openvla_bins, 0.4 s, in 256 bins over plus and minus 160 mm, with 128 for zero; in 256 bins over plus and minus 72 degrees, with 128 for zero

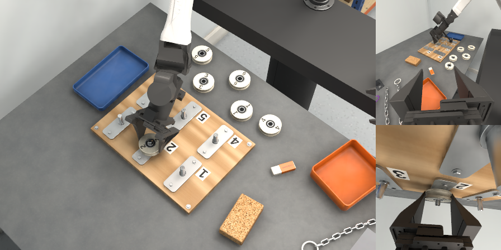R -94 46 1361, -38 87 32, 84 47 -27, 60. L 414 -44 1173, -92 13 36, 7 -87 48, 75. Camera 1228, -2 -51 -86

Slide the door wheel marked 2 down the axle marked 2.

128 128 128 128 128 128 254 128 128 128 128 128 128 255
